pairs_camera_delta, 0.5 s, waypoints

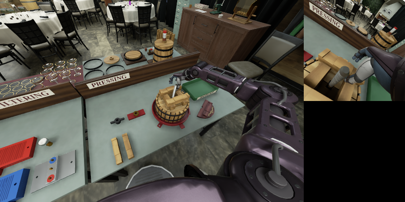R 141 -99 660, -19 66 73, -41 -72 56, 55, tips 13 6 105, 20 73 105, 5 73 105, -8 34 52, -19 34 48. Base. Head -14 52. Camera 1446, 0 -62 -78

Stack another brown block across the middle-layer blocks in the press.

position x=-70 y=-17 z=-40 rotation rx=+3.1 ry=-4.8 rz=-8.3 grip=+1 thumb thumb_x=+0 thumb_y=-1 thumb_z=+0 index index_x=+0 index_y=+1 index_z=+0 middle middle_x=+0 middle_y=+1 middle_z=+0 ring ring_x=+0 ring_y=+0 ring_z=+3 little little_x=+0 little_y=+1 little_z=+1
